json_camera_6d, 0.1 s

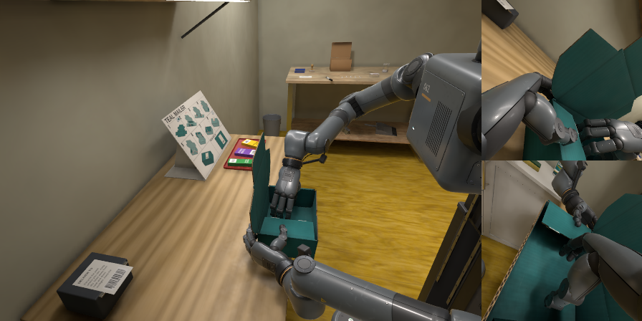R 157 159 886, 3 87 50, -44 46 -77, 79, tips 17 -1 123, 28 94 125, 6 95 124, -17 95 121. L 75 192 769, 19 -44 88, 98 -3 -22, 62, tips 18 -6 123, 27 -85 125, 6 -85 125, -16 -85 120. Base. Camera 1506, -4 -87 -49
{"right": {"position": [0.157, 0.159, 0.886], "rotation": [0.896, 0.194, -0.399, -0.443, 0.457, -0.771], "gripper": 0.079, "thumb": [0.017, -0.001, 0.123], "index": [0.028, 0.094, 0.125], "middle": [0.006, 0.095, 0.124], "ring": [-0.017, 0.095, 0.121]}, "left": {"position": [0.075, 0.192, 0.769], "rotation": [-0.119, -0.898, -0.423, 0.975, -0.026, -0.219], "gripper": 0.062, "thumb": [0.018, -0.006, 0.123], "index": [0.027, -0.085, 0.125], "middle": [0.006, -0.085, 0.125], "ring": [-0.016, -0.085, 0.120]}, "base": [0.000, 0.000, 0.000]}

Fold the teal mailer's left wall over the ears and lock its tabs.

{"right": {"position": [0.155, 0.115, 0.860], "rotation": [0.897, 0.191, -0.399, -0.441, 0.462, -0.769], "gripper": 0.081, "thumb": [0.017, -0.001, 0.123], "index": [0.028, 0.095, 0.125], "middle": [0.006, 0.095, 0.124], "ring": [-0.017, 0.095, 0.121]}, "left": {"position": [0.074, 0.199, 0.770], "rotation": [-0.104, -0.899, -0.425, 0.978, -0.014, -0.210], "gripper": 0.047, "thumb": [0.008, -0.012, 0.123], "index": [0.027, -0.085, 0.125], "middle": [0.006, -0.085, 0.125], "ring": [-0.016, -0.085, 0.120]}, "base": [0.000, 0.000, 0.000]}
